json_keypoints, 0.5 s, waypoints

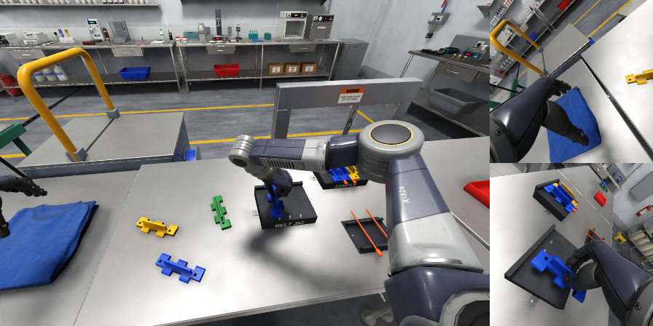R 534 -175 116, -1 -1 -100, 7 -100 1, 2, tips 15 36 125, 24 54 125, 6 52 126, -10 42 58, -22 41 52. L 469 488 230, 0 0 -100, -100 0 0, 96, tips 15 12 123, 21 -106 124, 4 -106 125, -13 -107 122, -28 -104 102. Base. Camera 118 -10 620, 76 -10 -64, -13 -99 0
{"right": {"points": [535.9, -174.5, 236.4, 533.6, -164.3, 116.3, 535.2, -186.4, 116.5], "thumb": [15.5, 36.1, 124.8], "index": [23.7, 54.3, 125.2], "middle": [6.5, 52.2, 125.9], "ring": [-10.4, 41.6, 57.5], "little": [-21.9, 41.5, 51.9]}, "left": {"points": [469.4, 488.0, 350.4, 411.2, 487.8, 230.5, 527.2, 487.8, 230.2], "thumb": [15.0, 12.0, 123.1], "index": [21.1, -105.6, 124.2], "middle": [4.0, -106.2, 125.3], "ring": [-12.6, -106.9, 121.5], "little": [-28.2, -104.4, 102.2]}, "base": [0.0, 0.0, 0.000]}

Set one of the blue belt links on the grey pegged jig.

{"right": {"points": [548.2, -181.9, 210.4, 547.1, -173.2, 90.3, 547.8, -193.1, 90.5], "thumb": [14.4, 44.1, 121.8], "index": [22.5, 50.6, 124.2], "middle": [5.7, 46.8, 123.3], "ring": [-10.5, 41.8, 57.4], "little": [-21.3, 40.6, 52.5]}, "left": {"points": [469.2, 487.3, 350.6, 411.0, 487.1, 230.7, 527.0, 487.1, 230.5]}, "base": [-0.5, -0.3, 0.000]}
